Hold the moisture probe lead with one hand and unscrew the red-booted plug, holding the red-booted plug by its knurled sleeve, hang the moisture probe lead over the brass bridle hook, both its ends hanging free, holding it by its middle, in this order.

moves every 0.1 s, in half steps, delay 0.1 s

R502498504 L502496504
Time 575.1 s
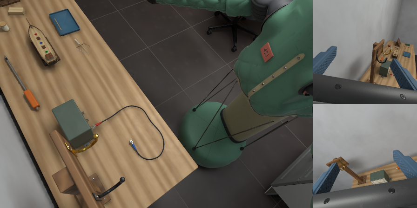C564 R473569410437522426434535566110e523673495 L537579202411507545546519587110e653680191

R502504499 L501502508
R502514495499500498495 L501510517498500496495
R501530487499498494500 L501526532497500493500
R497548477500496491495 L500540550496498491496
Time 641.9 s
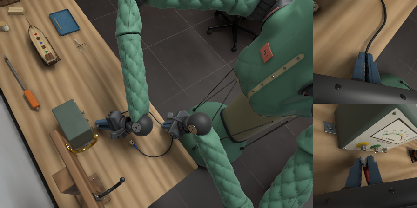C564 R463715325416553514462425555014e497626427 L535715327453585525547500588004e631720223

R510510507459498470500
R509508505457498471500
R509510505459500470500
R511508504459500472500e513538575
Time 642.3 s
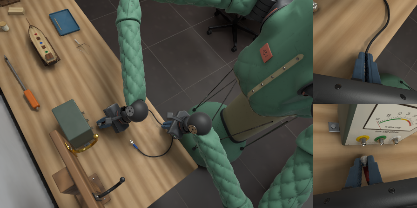C564 R465717326430571495449455573014e497632445 L535715326453585525547500588004e631720223

R511506504459500470500e516534576
R509506505459498472500e519538573
R508504503466498478500e517534558
R505504502475500483520
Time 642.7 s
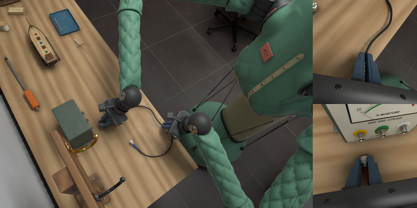C564 R467719327446579472443490581014e501639461 L535715327453585525547500588004e631720223

R504500500487500490500
hold
hold
hold
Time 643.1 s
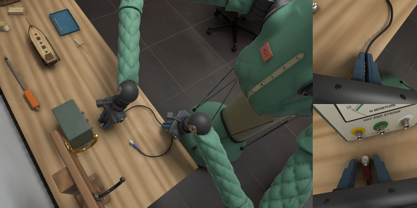C564 R467720327451580466443500582034e503642467 L535715327453585525547500588004e631720223

R504490505
R508478508500500500504 L501496502
R514462511 L500490500
R519448518500500500505e502476514 L499480498498502501500
R520438531e506468528 L496466495496504502500
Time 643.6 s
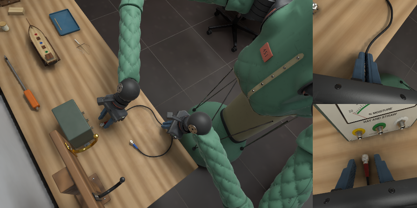C564 R469715328451580466443500582038e503640469 L535714326453585525547500588004e631720223

R516430547500500500506e511460545 L490452491495504502500
R511432565502498499500e518460562 L484438488493506503500
R505434576501498497505e526460574 L479424487491508504500
R503436582e531464576 L476410484491508504500
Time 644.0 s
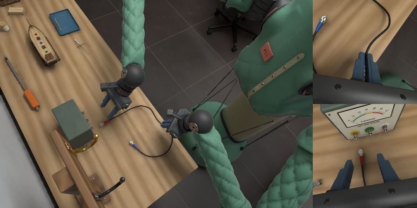C564 R472702338451580466442499581049e506631480 L533705324453585523550504587004e624715222

R504440579501500497505e531466570 L475404483492508506500
R503446571503498497500 L480404480490510507500
R501452561 L482400479490510507500
R503466542 L482400479490508507500
